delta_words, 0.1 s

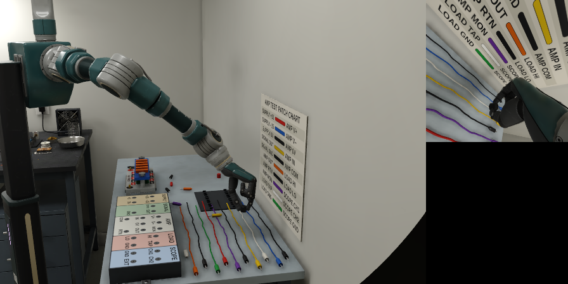R 90 516 1184, 3 95 -30, 100 0 10, 4, tips 15 33 124, 16 59 125, 6 45 63, -10 43 56, -22 42 51. Base. Camera 627, 0 26 97, 100 1 0

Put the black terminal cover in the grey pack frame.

R left 1 up 6 close 4t501510497i501491497m500500500r500500500l500500500
